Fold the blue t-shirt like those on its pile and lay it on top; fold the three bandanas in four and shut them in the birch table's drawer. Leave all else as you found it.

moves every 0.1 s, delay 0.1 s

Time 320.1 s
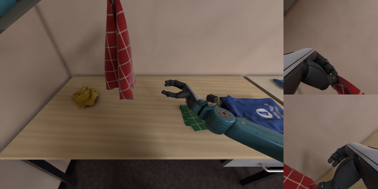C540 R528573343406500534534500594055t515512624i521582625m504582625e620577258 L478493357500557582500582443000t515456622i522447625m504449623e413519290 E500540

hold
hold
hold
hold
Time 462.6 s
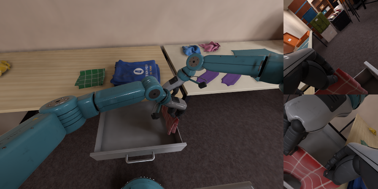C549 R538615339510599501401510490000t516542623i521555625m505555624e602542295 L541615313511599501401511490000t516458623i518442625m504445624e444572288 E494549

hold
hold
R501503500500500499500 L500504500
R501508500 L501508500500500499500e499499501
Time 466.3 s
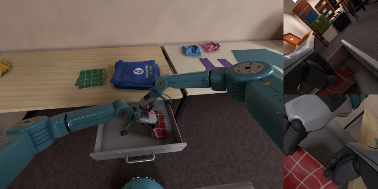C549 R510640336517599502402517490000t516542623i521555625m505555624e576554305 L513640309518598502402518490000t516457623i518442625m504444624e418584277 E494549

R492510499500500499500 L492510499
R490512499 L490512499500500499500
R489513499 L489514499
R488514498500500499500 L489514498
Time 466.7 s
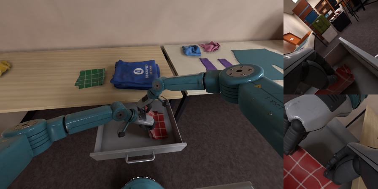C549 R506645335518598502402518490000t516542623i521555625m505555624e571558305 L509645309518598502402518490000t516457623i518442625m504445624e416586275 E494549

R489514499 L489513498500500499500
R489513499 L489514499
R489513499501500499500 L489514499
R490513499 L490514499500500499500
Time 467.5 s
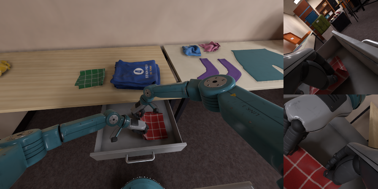C549 R497657334520598502403520490000t516542623i521555625m505555624e558566303 L500657308521598502403521490000t516457623i518442625m504444624e412590268 E494549

R490514499501500498500 L490515499501500498500
R490514499501500498500 L490514499501500498500
R490514499501500498500 L490514498500500498500
R490514499500500498500 L490514499
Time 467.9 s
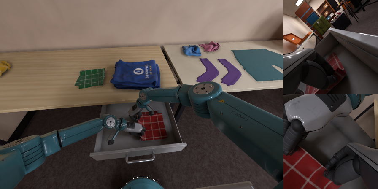C549 R493663334523597503403523490000t516542623i521555625m505555624e551571300 L496663307523597502403524490000t516457623i518442625m504444624e412594265 E494549

R492511499 L492512499
R494508499 L494508499
R497504500 L497504500
R499502500
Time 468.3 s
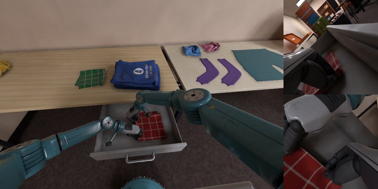C549 R491666334524597502403524490000t516542623i521555625m505555624e545575297 L494666307524597502403524490000t516457623i518442625m504444624e412595263 E494549

hold
hold
R499499500500500501500t502522490 L499499500
R498498500t501515494i499488495m500495498 L498498500500500501500t502485494i502514495m500504498
R498497500500500502500t499499500i500500499m500504500 L498497500t500502499i502502498m500496500
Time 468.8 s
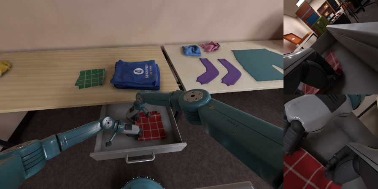C549 R490666334523597502403523490000t516541623i521555625m505555625e546575297 L493666307523597502403523490000t516458623i519442625m504444624e411595263 E494549

R498496500t499494501i500503500 L498496500500500502500t499507501i502499500m500496501
R499496500500500502500t499487501i500509500m500509500 L499496500t498514502i501493500m500491501
R499496500t499490502i500506501m499503501 L499495500500500501500t499511502i501495501m500496501
R499496500500500502500t500490501i500508500m500506501 L499496500500500502500t500511501i500492500m500493500
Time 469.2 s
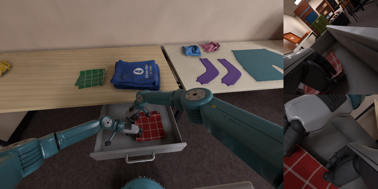C549 R489664333521598502403521490016t515532624i521562625m504563625e547574298 L493664307521598502403521490017t515469624i521437625m504437625e410594264 E494549

R498495500t500497500i500503500m500502500 L498496500500500502500t500502500i500498500m500499500e496493505
R499495500499500501500t500493500i500507500m500508500 L499495500t500505500i500494500m500494500
R499495500499500501500t500499500i500501500m500502500 L498495500499500501500t500501500i500498500m500498500
R499496500500500502500t500494500i500506500m500506500 L499495500499500502500t500506500i500494500m500494500
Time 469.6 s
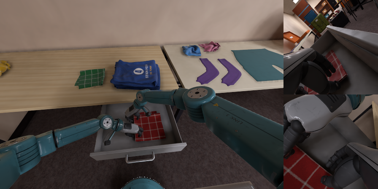C549 R489662333519598502402519490027t515526624i521568625m504568625e549573299 L492662307519598502402519490027t515474625i521432625m504432625e409591265 E494549

R499496500m500504500 L499496500
R499498500500500501500 L499498499500500501500m500496500
R499499500
L500500500
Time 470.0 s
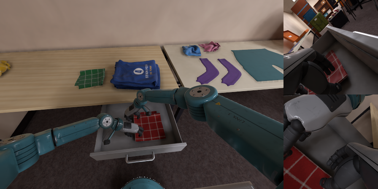C549 R488661333517598502402517490035t515522624i521572625m504572625e550572299 L491661307517598502402517490035t515478625i521428625m504428625e408590266 E494549

hold
hold
R500493500500500501500t500499500i500501500m500501500 L500492500500500501500t500501500i500499500
R500484500500500503500t500498500i500502500m500502500 L500484499500500503500t500502500i500498500m500498500
R499474501499500505500m500502500 L499475498500500504500
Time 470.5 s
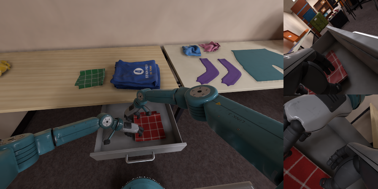C549 R488659333516599502402516490036t515521624i521573625m504572625e553570301 L491659307516599502402516490036t515479625i521427625m504428625e407588267 E494549

R498468501499500506500t500497500i500502500m500502500 L499469496499500505500t500502500i500498500
R498465501499500505500m500502500 L499465496499500506500t500502500m500498500
R499465501499500505500e518478508 L499464497499500506500m500499500
R500465500499500504500e516477507 L499464498499500504500
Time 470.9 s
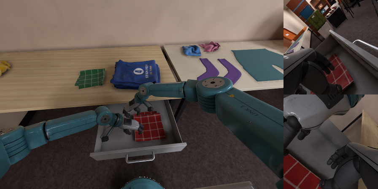C549 R487644334508600501401508490041t515519624i521575625m504575625e560563304 L491644305508600501401508490041t515481625i521425625m504425625e403581271 E494549

R500464499499500503500e515477505 L499464499499500503500
R500464499499500502500e513478504 L500464499
R500464499500500502500e511479504 L501465498500500502500
R500465499500500502500e511479503 L500465499500500502500
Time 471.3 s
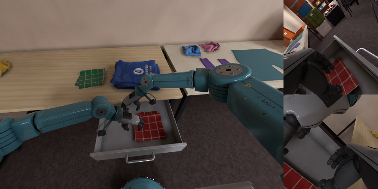C549 R487629334504600501401504490042t515518624i521575625m504576625e566553306 L490629305504600501401504490041t515481625i521425625m504425625e400574274 E494549

R499464499499500502500e510480501 L500464499499500502500
R500465499499500502500e509481501 L500464499499500502500
R500466499500500502500e510482500 L500465499500500502500
R500472499500500502500e507485500 L500472499
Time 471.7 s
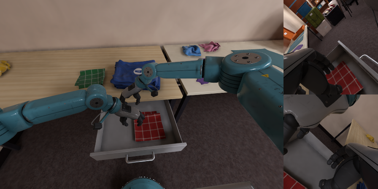C549 R487616333502600501401502490042t515518624i521575625m504576625e570545307 L490616304501600500401502489041t515481625i521425625m504425625e399566277 E494549

R500479499 L500480500499500501500
R500489500 L500490500
hold
L500500500
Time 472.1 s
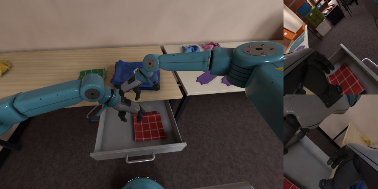C549 R487609333500600500401500490042t515518624i521575625m504576625e571542307 L490609304500600500401500489041t515481625i521425625m504425625e399564278 E494549

hold
hold
L500500500 B500503500
B500509500
B500518500
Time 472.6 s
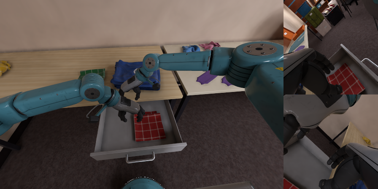C549 R487609333500600500401500490042t515518624i521575625m504576625e571542306 L490609304500600500401500489041t515481625i521425625m504425625e399564278 E494549

B501527500
B501536500
B501543500
B501550500
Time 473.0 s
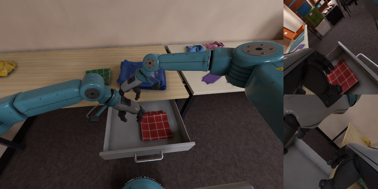C549 R487609333500600500401500490042t515518624i521575625m504576625e571542306 L490609304500600500401500489041t515481625i521425625m504425625e399564278 E494549

B501557500
B501562500
B502565500
B502567500
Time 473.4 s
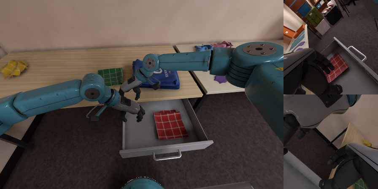C549 R487609333500600500401500490042t515518624i521575625m504576625e572542307 L490609304500600500401500490041t515481625i521425625m504425625e399564278 E494549

B501569500
B501569501
B501567501
B502565500
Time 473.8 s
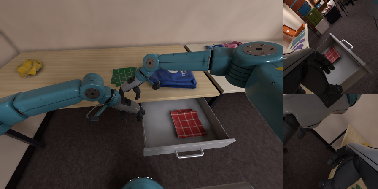C549 R487609333500600500401500490042t515518624i521575625m504576625e575542307 L490609304500600500401500490041t515481625i521425625m504425625e403564278 E494549

B502561500
B501556500
B501550500
B501543500
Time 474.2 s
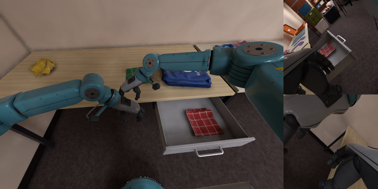C549 R487609333500600500401500490042t515518624i521575625m504576625e572542307 L490609304500600500401500490041t515481625i521425625m504425625e400564278 E494549

B501535500
B501526500
B500518500
B500509500
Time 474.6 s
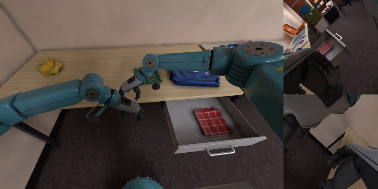C549 R487609333500600500401500490042t515518624i521575625m504576625e572542306 L490609304500600500401500490041t515481625i521425625m504425625e400564278 E494549

B502505500
B507508500
B514516500
B521526500
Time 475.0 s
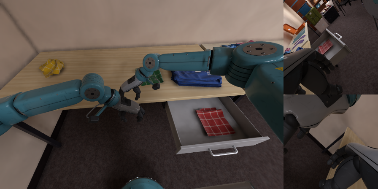C549 R487609333500600501401500490042t515518624i521575625m504576625e571542307 L490609304500600500401500489041t515481625i521425625m504425625e399564278 E494549

B526534500
B531540500
B535544500
B539548500
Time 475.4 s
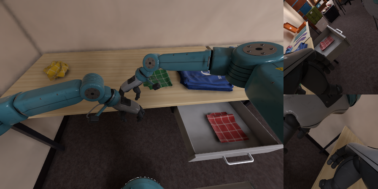C549 R487609333500600500401500490042t515518624i521575625m504576625e571542307 L490609304500600500401500490041t515481625i521425625m504425625e399564278 E494549

B541551500
B542552500
B541552500
B540551500
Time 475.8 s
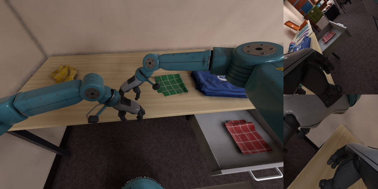C549 R487609333500600500401500490042t515518624i521575625m504576625e571542306 L490609304500600500401500490041t515481625i521425625m504425625e399564278 E494549

B539548499
B536544499
B531539500
B526534500
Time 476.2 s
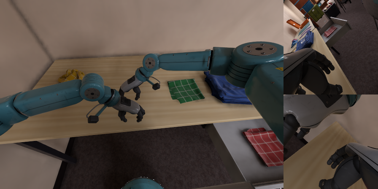C549 R487609333500600500401500490042t515518624i521575625m504576625e572542306 L490609304500600499401500490041t515481625i521425625m504425625e399564277 E494549

B521527500
B515519500
B509510500
hold
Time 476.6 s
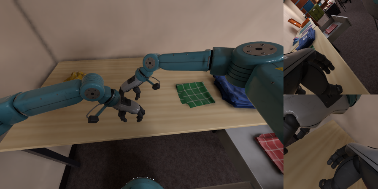C549 R487609333500600500401500490042t515518624i521575625m504576625e572542306 L490609304500600499401500490041t515481625i521425625m504425625e400564278 E494549

hold
hold
hold
hold
